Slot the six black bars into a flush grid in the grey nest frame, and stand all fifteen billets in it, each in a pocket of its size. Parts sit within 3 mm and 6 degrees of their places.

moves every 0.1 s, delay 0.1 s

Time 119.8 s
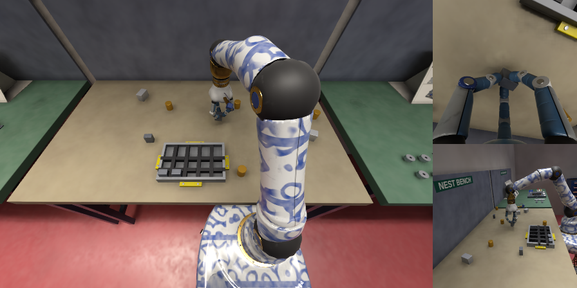C555 R499615374498600500402498519018t500485645i516508646m484508646e524532296 E500555

R478489441495495504500t500505497i487495494m513495493
R478493440495495505500m513496494
R479497440495495505500
R479499439495495505500i488496494
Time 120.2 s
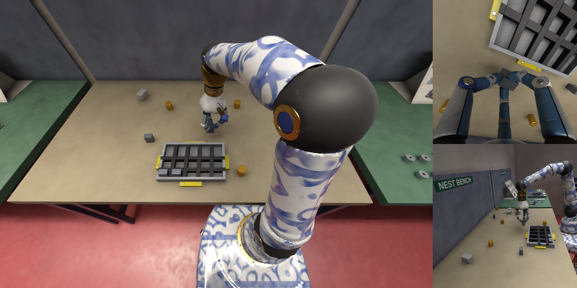C555 R491611353493600494401493513017t500485644i515507645m484507645e527527284 E500555

R478501440494495504500
R479503442494495504500
R482505451495495504500i487496494
R487506461496496503500
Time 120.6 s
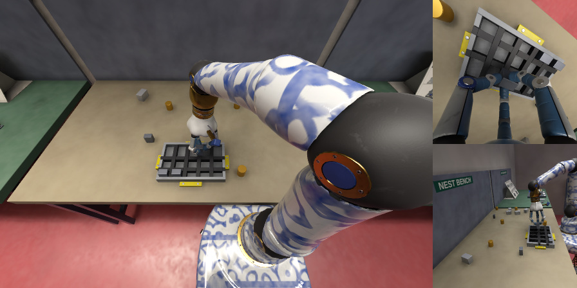C555 R481612325487598487401487506017t500485644i515507645m484507645e532525267 E500555

R490508472497498502500
R493509481498499501500t500504498
R496507489498499501500i487497494m514497494
R498504495
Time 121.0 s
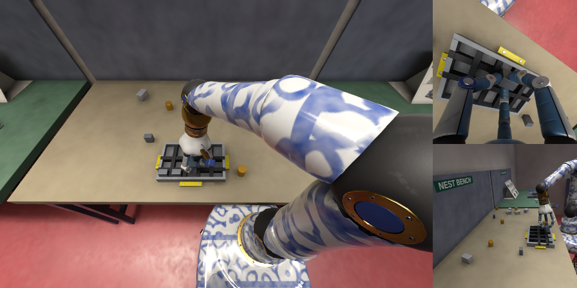C555 R477615314485597483401485503017t500485644i515507645m484507645e533525264 E500555

hold
hold
hold
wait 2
R501501501500501503500
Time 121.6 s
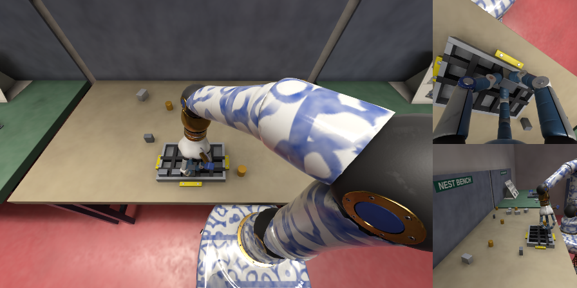C555 R477616313484597482401485503017t500485644i515508645m484508646e533525264 E500555

R501503502501502505500m514497493
R501503501t500504499
R501503500i486497494
R501502501
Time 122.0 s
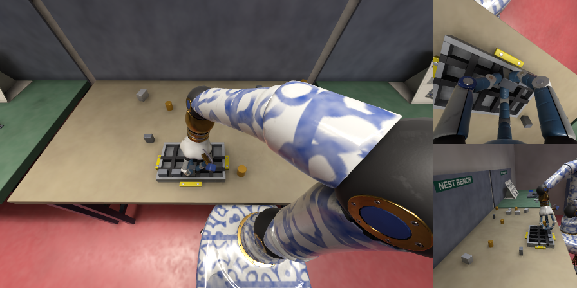C555 R477617313480597483402480504017t500485644i515508645m484508645e534525263 E500555

R503501503
Ri486497493
R501500500t500503498
R498501499504500497500
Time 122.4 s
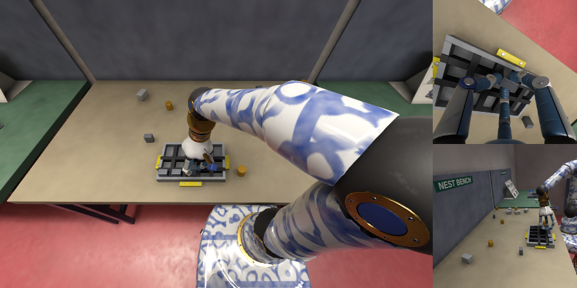C555 R477618314480597483402480504017t500486645i515508645m484508645e534525264 E500555

R497503497508500494500m515497493
R496503495510500492500
R496502495511500492500t500503499
R497501497509500493500
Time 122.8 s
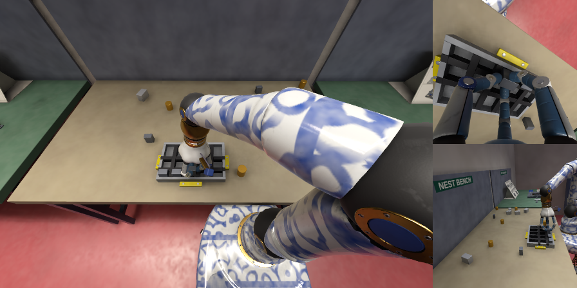C555 R476619313489599494401489503017t500485644i515508645m484508645e534525261 E500555

R498500497506500496500
R499500499502500498500
hold
R500500500
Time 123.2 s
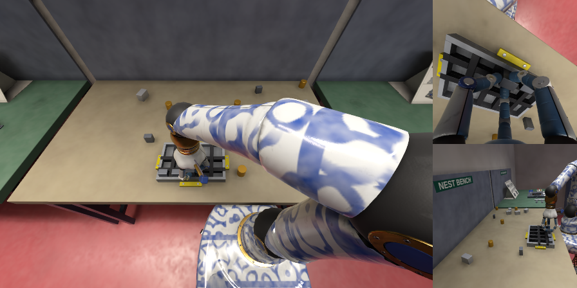C555 R476620312494600501400494502017t500485645i515508645m485508645e534525260 E500555

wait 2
Ri485497493
R500500500
R499502499502500498500t500502499
R499503499504500497500
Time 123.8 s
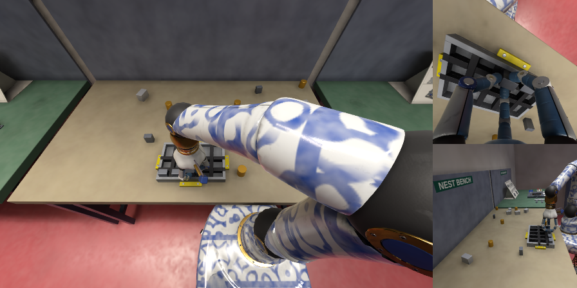C555 R476620312495600501400495502017t500485645i515508645m484508645e534525261 E500555

R499504499503500497500
R499505499i489497495m511497495
R500505500t500501500i496499499m504499499
Rt500499500i501500500m499500500
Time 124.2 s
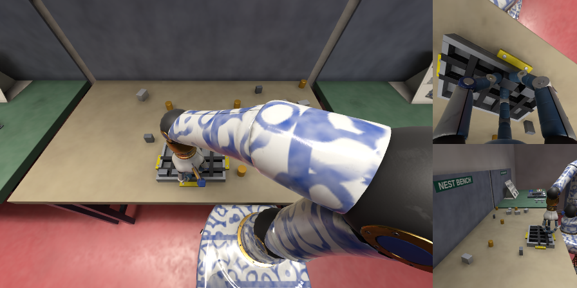C555 R475623312498600505400498502017t500485645i515508645m484508646e533525262 E500555

R500500500
hold
R500497500
R500493500t500498500i502502500m499502500
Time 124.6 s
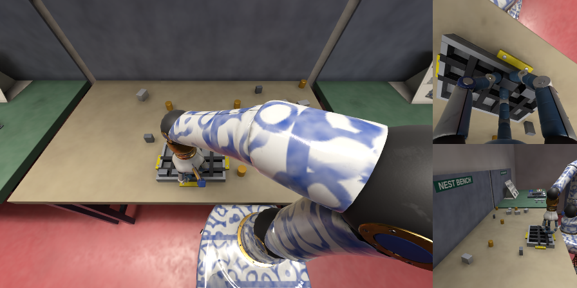C555 R475623312498600505400498502020t500484645i517508645m482508646e533525262 E500555

R500491500t500497500i503503500m498503500
R500492500t500497500m498503499
R500495500t500496501m498502500
Rt500496501i501501501
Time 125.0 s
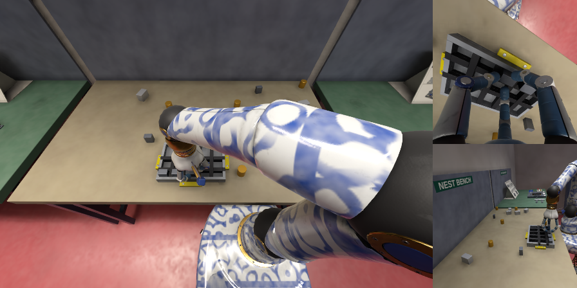C555 R475620312498600505400498502026t500481645i519510645m481511645e534525261 E500555

Rt500496501i501501501m499501501
Rt500497501i501501501
R500499500t500496501i503502501m498502501
R497494503
R492488507m498501500
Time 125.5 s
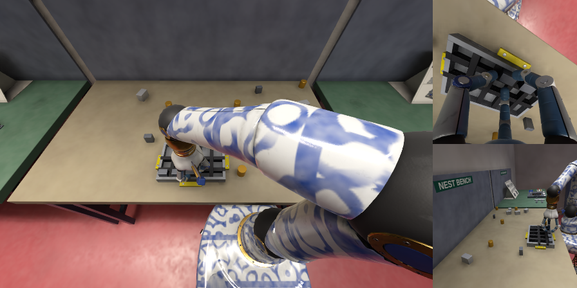C555 R475619312498600504400498502033t500476646i521512647m479512646e534525261 E500555

R481485517i501501500
R470484527499500500500
R460487536
R455492540499501500500
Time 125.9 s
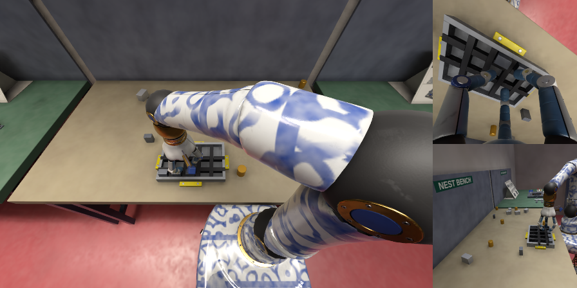C555 R466613320499600503400498502036t500474647i523513647m478513646e526526273 E500555

R452496542499501500500
R452499543499500500500
R452502542499500500500e459526544
R453505540
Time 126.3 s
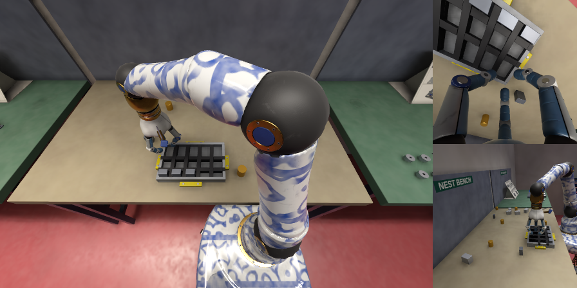C555 R446611338500600501400500503036t500474647i523513647m477513646e509534294 E500555

R461508534500500501500
R470509528
R479510519
R485511513
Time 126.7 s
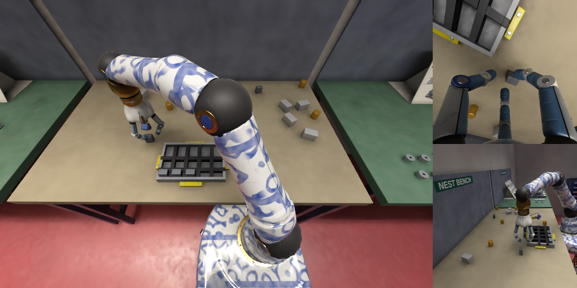C555 R431614351500600500400500503036t500474647i523513647m477513646e497546305 E500555

R492509507
R497505503500501500500
hold
R500500500
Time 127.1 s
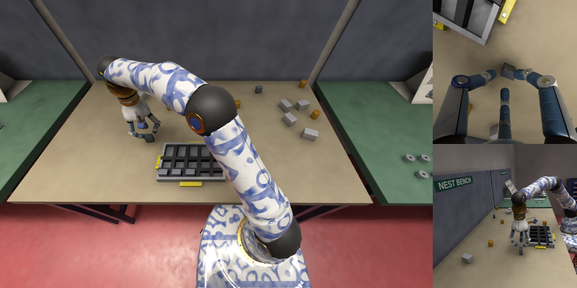C555 R428617354500600500400500504036t500474647i523513647m477513646e494549307 E500555

hold
hold
R499502499500496500500
R499505498500493500500
R499509498500493501500
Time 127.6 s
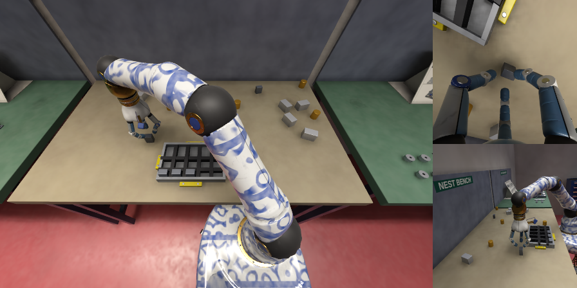C555 R428618354500600500400500500036t500474647i523513647m477513646e494549307 E500555

R500511499500495501500
R500512499
R500512500t500503500i497498500m502499500
R500509500t500508500i492495500m507496500
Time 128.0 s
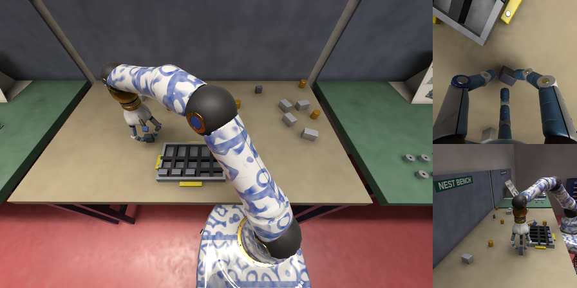C555 R427623353499600500400499494036t500474647i523513647m477513646e495549308 E500555

R500506500t500511500i490494500m510494500
Rt500503499i496498498m503498499
R500501500t500505497i492496496m508496496
Rt500507496i489494494m511494494
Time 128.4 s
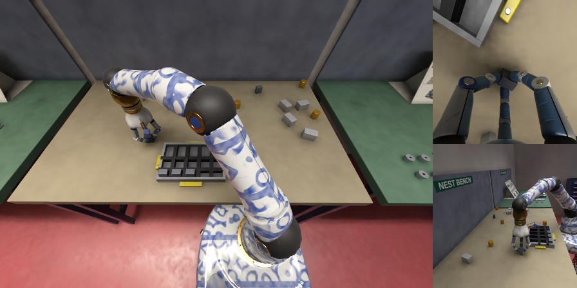C555 R427625353499600500400499494022t500482646i516509647m482509647e494549308 E500555

hold
Rt500505498i492496496m508496496
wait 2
R501493500i492497496
R502485499
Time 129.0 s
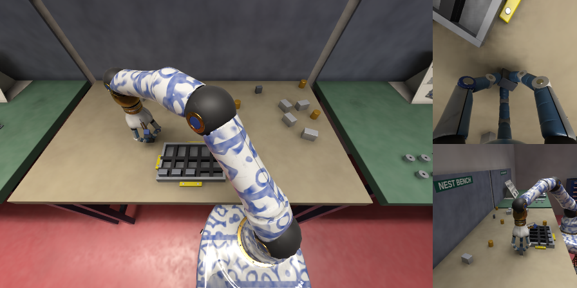C555 R427625353499600500400499494018t500484645i515508646m484508645e495549308 E500555

R508475495
R517470489499501501500m509498496
R531473480497501502500i490497496m510497496
R541480473496501502500t500506498i489496495m512496495
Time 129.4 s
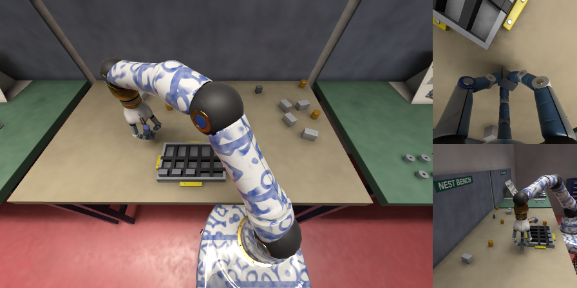C555 R432615350498600499400498495018t500484645i515508645m484508645e502541303 E500555

R547486469496502503500t500507497i487495494m513495494
R549490467495502503500t500506497
R550493467495502503500
R549495468495501502500
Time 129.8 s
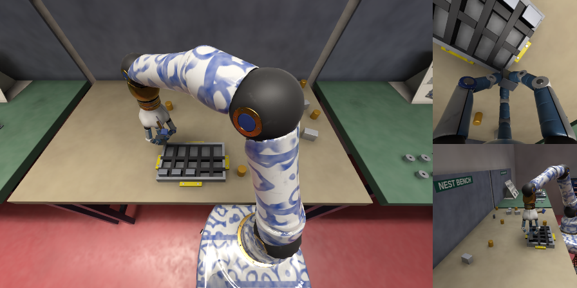C555 R452610337493600494400493498017t500485645i515508646m484508645e519530287 E500555

R550497468495501502500i487496494
R550499468495502502500
R548502469495502503500
R546504470495502503500
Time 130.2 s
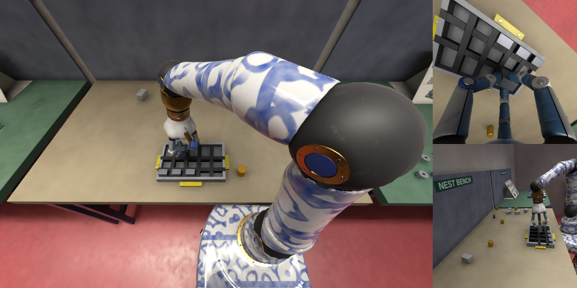C555 R472609323488599489401488501017t500485644i515508646m484508645e531525268 E500555

R539506474495501502500
R529507481496500501500
R517510489
R509512494
